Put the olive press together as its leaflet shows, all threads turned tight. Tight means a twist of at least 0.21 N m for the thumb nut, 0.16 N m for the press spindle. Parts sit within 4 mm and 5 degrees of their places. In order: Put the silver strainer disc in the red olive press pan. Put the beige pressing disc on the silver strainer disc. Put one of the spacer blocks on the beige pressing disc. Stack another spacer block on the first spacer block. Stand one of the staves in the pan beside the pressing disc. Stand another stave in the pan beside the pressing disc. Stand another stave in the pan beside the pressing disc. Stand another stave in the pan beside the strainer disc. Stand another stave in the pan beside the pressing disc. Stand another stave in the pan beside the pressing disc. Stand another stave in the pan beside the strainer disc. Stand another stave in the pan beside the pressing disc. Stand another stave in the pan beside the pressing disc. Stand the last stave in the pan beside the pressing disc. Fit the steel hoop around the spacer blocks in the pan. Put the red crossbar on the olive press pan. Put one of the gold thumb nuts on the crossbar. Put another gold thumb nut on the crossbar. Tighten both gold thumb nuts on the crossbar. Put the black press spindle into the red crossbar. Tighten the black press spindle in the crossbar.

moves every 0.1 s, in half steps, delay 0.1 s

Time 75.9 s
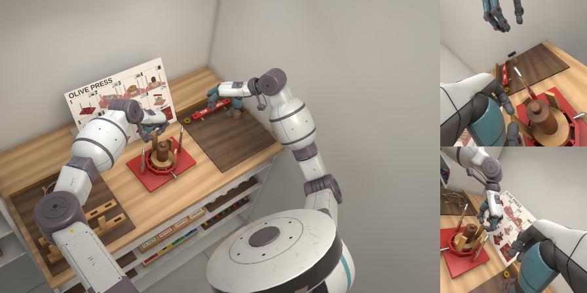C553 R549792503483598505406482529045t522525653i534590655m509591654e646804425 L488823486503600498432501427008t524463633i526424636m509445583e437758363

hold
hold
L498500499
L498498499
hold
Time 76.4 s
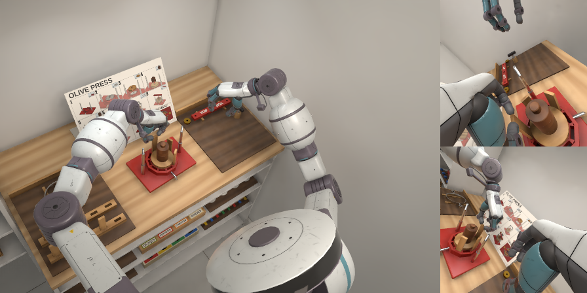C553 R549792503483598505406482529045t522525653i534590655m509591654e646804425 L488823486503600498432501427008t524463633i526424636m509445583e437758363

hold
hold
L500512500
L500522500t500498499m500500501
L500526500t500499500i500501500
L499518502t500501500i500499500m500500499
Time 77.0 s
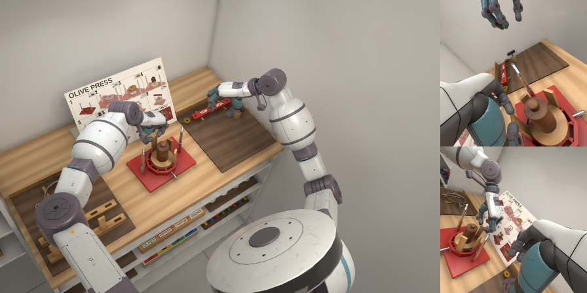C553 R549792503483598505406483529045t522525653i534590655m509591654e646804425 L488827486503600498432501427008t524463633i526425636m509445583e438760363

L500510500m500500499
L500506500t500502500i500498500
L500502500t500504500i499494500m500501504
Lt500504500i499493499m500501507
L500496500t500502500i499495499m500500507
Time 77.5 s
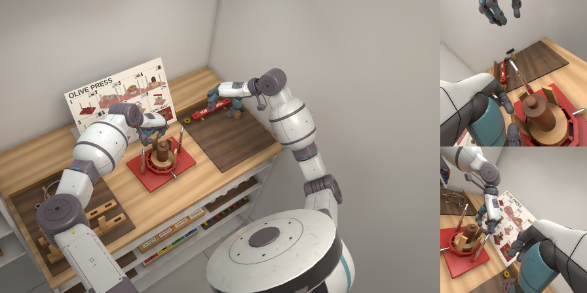C553 R549792503483598505406482529045t522525653i534590655m509591654e646804425 L488828486503600498432501427013t524466633i526419636m509446586e438761363

L500490500m500500506
L495470496m500500504
L489452486
L472444467e458464471
L456452448
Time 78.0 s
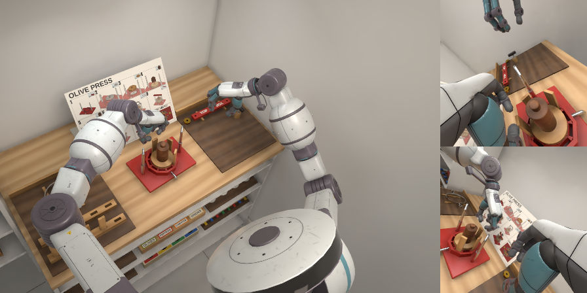C553 R550792503483598505406482529045t522525653i534590655m509591654e646804425 L485820483503600499432501427015t524467633i526417635m509446592e433756360

L440460431500502500500
L436470421
L434474415500502500500e434484420
L438480411498504499500e438484415
L445486405497504501500e443490411
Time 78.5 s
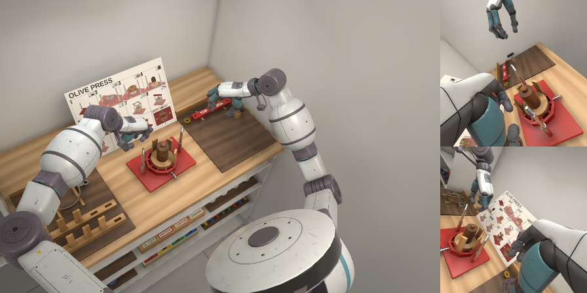C553 R549792503483598505406482529045t522525653i534590655m509591654e646804425 L469811463502600500430501428015t524467633i526417635m509446592e416752340

L457494400498504499500e447496406
L465500397500504500500
L469502392
L476508391498504499500
L479510390e467498402
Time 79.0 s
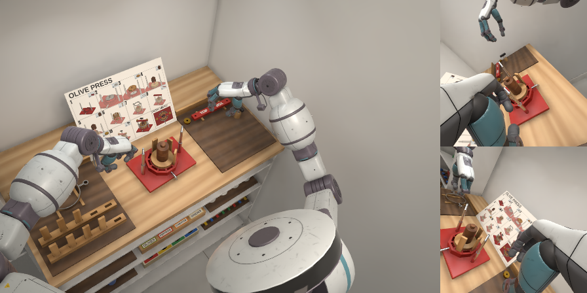C553 R549792503483598505406482529045t522525653i534590655m509591654e646804425 L460811437502600501428501430015t524467633i526417635m509446592e403752315

L481514391497504501500
L480516393
L479520395500504500500
L476524398e486502398
L475532408
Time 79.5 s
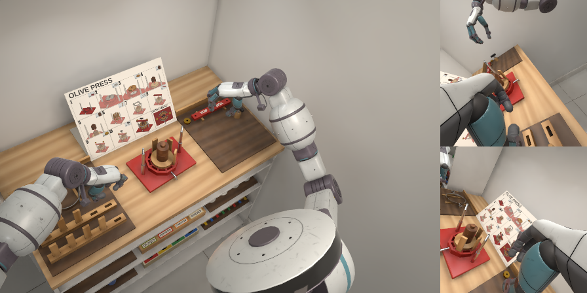C553 R549792503483598505406482529045t522525653i534590655m509591654e646804425 L454815409501600501427501432015t524467633i526417635m509446592e397752288

L478538425
L487548452
L494546480
L498532495
hold
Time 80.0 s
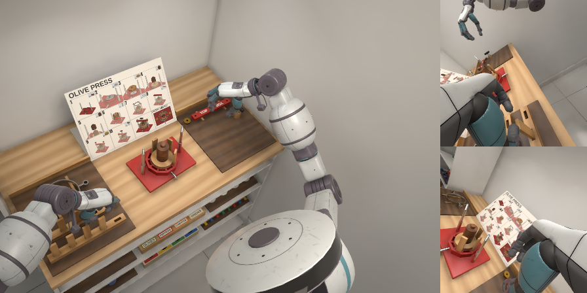C553 R549792503483598505406482529045t522525653i534590655m509591654e646804425 L451825398501600501426501432015t524467633i526417635m509446592e397755277

L500502500
hold
hold
hold
hold
hold
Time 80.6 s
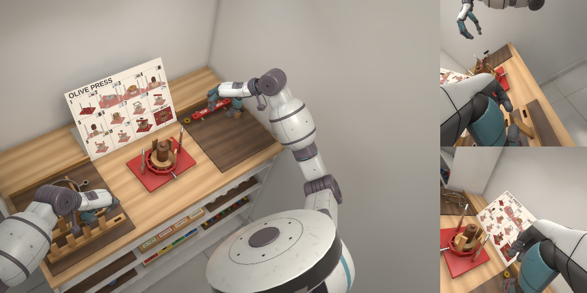C553 R549792503483598505406482529045t522525653i534590655m509591654e646804425 L451826398501600500426501432015t524467633i526417635m509446592e397755277

hold
L500510500
L500518500500502500500t500498500i500502500
L500522500t500495500i500505500
L500518500
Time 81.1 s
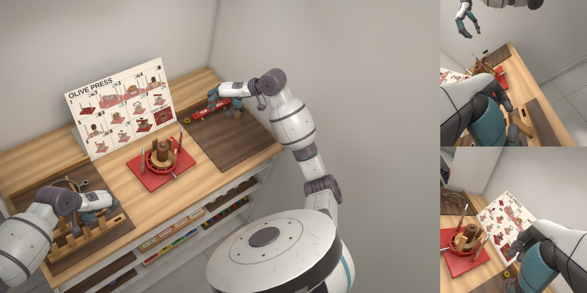C553 R549792503483598505406483529045t522525653i534590655m509591654e646804425 L451828398501600500426501433012t524465633i526419635m509446592e397757278

L500512500i500505500
L500506500i500505500
Lt500499500i500505500
Lt500503500i500501500
Lt501500498i501502498m500500499
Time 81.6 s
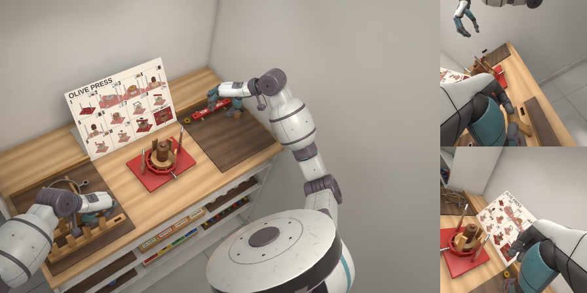C553 R549792503483598505406482529045t522525653i534590655m509591654e646804425 L451830398501600500426501433008t524463634i526424636m509446592e397757278

Lt501497498i501503498m500501496
Lt501494498i501506497
Lm500500496
Lm500500496
Li501506498m500500496
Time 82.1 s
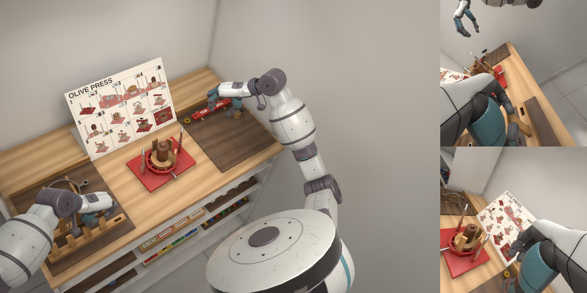C553 R549792503483598505406482529045t522525653i534590655m509591654e646804425 L451830398501600500426501433008t524463633i527425635m509446587e397757278

L500496500m500500496
L500478500m500500496e497484501
L500458500e496476500
L499444502t500494498m500500496e496474498
L503442504e496478503
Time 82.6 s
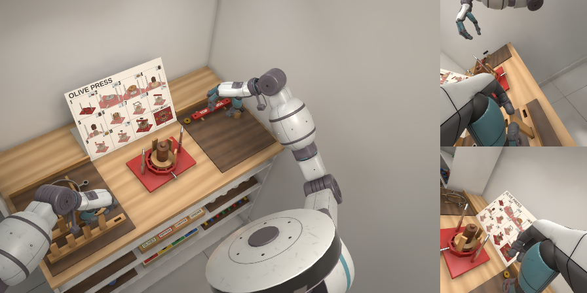C553 R549792503483598505406483529045t522525653i534590655m509591654e646804425 L451823398501600500426501433007t524463633i527425636m509446582e397754278

L511440514500506500500e498478519
L524446529498512499500m500498498
L540454555497516501500
L555466575497518501500
L565478586500520500500e516498616
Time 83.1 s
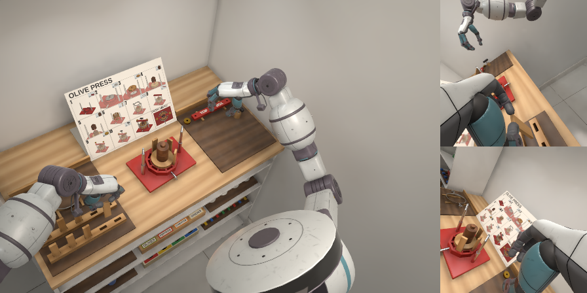C553 R549792502483598505406483529045t522525653i534590655m509591654e646804425 L459810408501600499419500441008t524463633i527425636m509444578e397751292

L565484591500520500500e521496619
L566490589499520502500e529500620
L564496588499518502500e537506617
L564496590502518501500e543506614
L564498590502520501500e549506612
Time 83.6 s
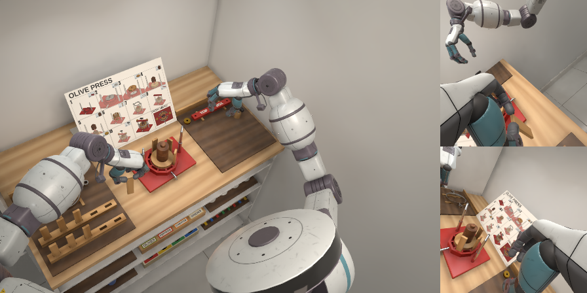C553 R549792503483598505406483529045t522525653i534590655m509591654e646804425 L475808431500600499410499456008t524463633i527425636m509444578e406751322

L565504591500520500500e555506612
L565504593499520502500e563506610
L564508590501520503500e569506606
L563514585502518501500e574510597
L556526573502516501500e571514583
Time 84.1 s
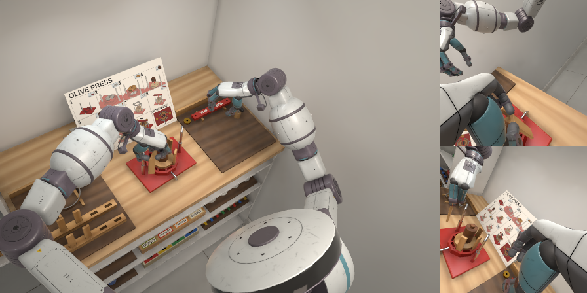C553 R549792503483598505406483529045t522525653i534590655m509591654e646804425 L492810454499600498404499473008t524463633i527425636m509444578e424753350

L545534559502514501500e564518566
L525546536501512503500e543522540
L510550516e524526520
L501534503502502501500e507518503
hold
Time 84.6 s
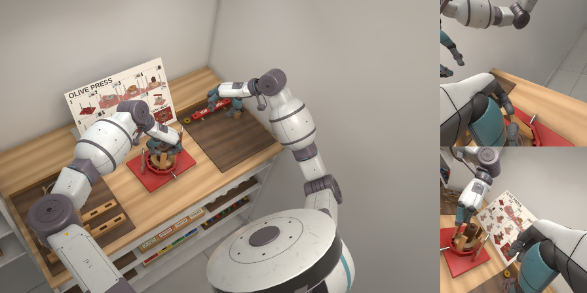C553 R549793503483598505406483529045t522525653i534590655m509591654e646804425 L499820463499600498402498482008t524463633i527425636m509444578e434758361

L498498499
hold
hold
hold
L499498502
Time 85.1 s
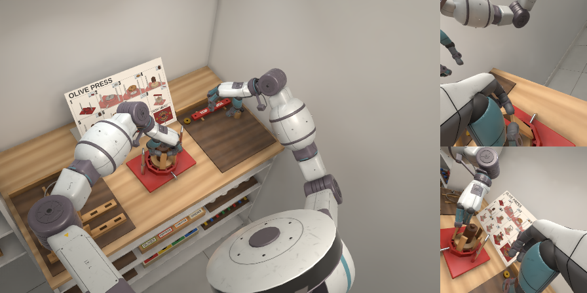C553 R549792503483598505406482529045t522525653i534590655m509591654e646804425 L499820463499600499402498482008t524463633i527425636m509444578e434758360

hold
hold
hold
hold
L500508500500498500500
L498516499500496500500
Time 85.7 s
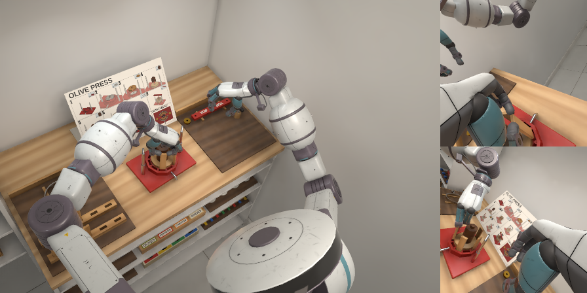C553 R549792503483598505406482529045t522525653i534590655m509591654e646804425 L499820463499600499402498481008t524463633i527425636m509444578e434758360

L498520499
L500516500
hold
hold
L500500500
